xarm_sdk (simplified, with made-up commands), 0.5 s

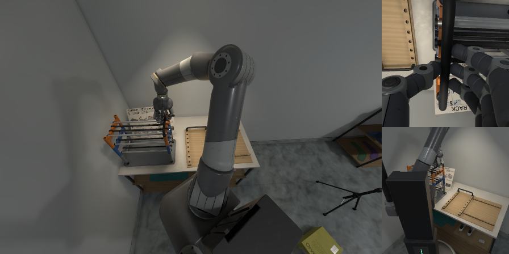R 580 -77 446, 4 8 -100, 53 85 9, 11, tips 0 -18 175, 30 16 178, 0 16 178, -30 16 178. Base. Head -35 50. Camera 3 112 1060, 52 -36 -77, -57 -82 0
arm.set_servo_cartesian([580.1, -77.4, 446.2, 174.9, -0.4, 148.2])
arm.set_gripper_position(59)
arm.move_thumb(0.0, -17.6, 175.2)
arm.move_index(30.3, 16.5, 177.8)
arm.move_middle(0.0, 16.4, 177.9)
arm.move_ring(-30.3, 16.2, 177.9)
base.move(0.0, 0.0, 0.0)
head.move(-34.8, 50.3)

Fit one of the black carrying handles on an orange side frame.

arm.set_servo_cartesian([579.6, -77.5, 445.4, 174.9, -0.3, 148.1])
arm.set_gripper_position(97)
arm.move_thumb(0.0, -21.6, 175.5)
arm.move_index(30.3, 21.1, 177.9)
arm.move_middle(0.0, 21.0, 178.0)
arm.move_ring(-30.3, 19.9, 178.0)
